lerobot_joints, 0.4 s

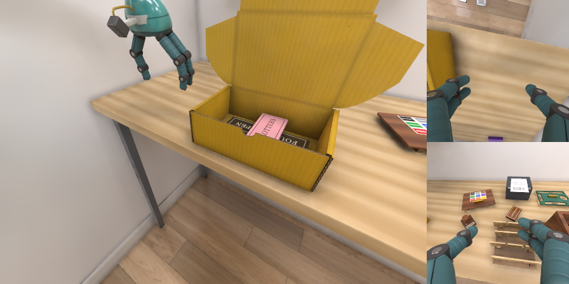R joints 8 35 14 140 36 -79 104, 445 -319 951, 81 13 -58, 15 -99 -1, 69, tips 0 -44 145, 12 43 147, -12 42 146. L joints 49 80 -39 111 78 -82 -41, 452 363 893, 15 1 -99, -13 99 -1, 96, tips 0 57 145, 12 -56 146, -12 -55 147. Torso joints 468. Base. Head 34 39. Camera 178 47 1029, 65 43 -63, 55 -83 0
{"right_j1.pos": 7.8, "right_j2.pos": 35.1, "right_j3.pos": 14.4, "right_j4.pos": 139.8, "right_j5.pos": 35.6, "right_j6.pos": -78.8, "right_j7.pos": 103.8, "right_grip.pos": 55, "right_thumb_x.pos": 0.0, "right_thumb_y.pos": -43.6, "right_thumb_z.pos": 145.3, "right_index_x.pos": 11.5, "right_index_y.pos": 42.6, "right_index_z.pos": 146.8, "right_middle_x.pos": -11.5, "right_middle_y.pos": 42.4, "right_middle_z.pos": 146.4, "left_j1.pos": 49.4, "left_j2.pos": 79.7, "left_j3.pos": -38.7, "left_j4.pos": 110.5, "left_j5.pos": 77.5, "left_j6.pos": -82.3, "left_j7.pos": -41.4, "left_grip.pos": 76, "left_thumb_x.pos": 0.0, "left_thumb_y.pos": 57.1, "left_thumb_z.pos": 145.4, "left_index_x.pos": 11.5, "left_index_y.pos": -55.5, "left_index_z.pos": 146.4, "left_middle_x.pos": -11.5, "left_middle_y.pos": -55.5, "left_middle_z.pos": 146.6, "t1.pos": 468.4, "forward.pos": 0.0, "left.pos": 0.0, "turn_left.pos": 0.0, "pan.pos": 33.7, "tilt.pos": 39.1}

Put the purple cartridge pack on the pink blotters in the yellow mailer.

{"right_j1.pos": 7.8, "right_j2.pos": 35.1, "right_j3.pos": 14.4, "right_j4.pos": 139.7, "right_j5.pos": 35.6, "right_j6.pos": -78.8, "right_j7.pos": 103.8, "right_grip.pos": 55, "right_thumb_x.pos": 0.0, "right_thumb_y.pos": -43.9, "right_thumb_z.pos": 145.3, "right_index_x.pos": 11.5, "right_index_y.pos": 42.9, "right_index_z.pos": 146.8, "right_middle_x.pos": -11.5, "right_middle_y.pos": 42.7, "right_middle_z.pos": 146.5, "left_j1.pos": 54.2, "left_j2.pos": 70.7, "left_j3.pos": -41.9, "left_j4.pos": 89.5, "left_j5.pos": 74.4, "left_j6.pos": -80.8, "left_j7.pos": -54.3, "left_grip.pos": 76, "left_thumb_x.pos": 0.0, "left_thumb_y.pos": 57.4, "left_thumb_z.pos": 145.4, "left_index_x.pos": 11.5, "left_index_y.pos": -55.9, "left_index_z.pos": 146.3, "left_middle_x.pos": -11.5, "left_middle_y.pos": -55.8, "left_middle_z.pos": 146.6, "t1.pos": 468.3, "forward.pos": 0.0, "left.pos": 0.0, "turn_left.pos": 0.0, "pan.pos": 33.7, "tilt.pos": 38.9}
